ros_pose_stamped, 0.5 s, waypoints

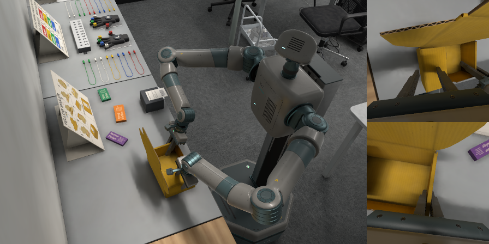R 562 -126 18, 38 3 -92, 7 -100 0, 12. L 576 101 93, 4 -30 -95, 7 -95 30, 58. Base. Camera 916 844 1427, -27 -60 -75, -93 37 4
right_pose: {position: {x: 0.5615, y: -0.1264, z: 0.0181}, orientation: {x: -0.980, y: -0.035, z: -0.195, w: 0.008}}
right_gripper: {position: 0.0117}
left_pose: {position: {x: 0.5763, y: 0.1009, z: 0.0934}, orientation: {x: 0.987, y: 0.035, z: 0.015, w: 0.154}}
left_gripper: {position: 0.0579}
base: {forward: 0.0000, left: 0.0000, turn_left: 0.000}

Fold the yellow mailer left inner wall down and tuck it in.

right_pose: {position: {x: 0.5621, y: -0.1271, z: 0.0088}, orientation: {x: -0.981, y: -0.039, z: -0.192, w: 0.008}}
right_gripper: {position: 0.0121}
left_pose: {position: {x: 0.5578, y: 0.0928, z: 0.0524}, orientation: {x: 0.990, y: 0.034, z: 0.139, w: 0.010}}
left_gripper: {position: 0.0360}
base: {forward: -0.0001, left: 0.0000, turn_left: -0.001}
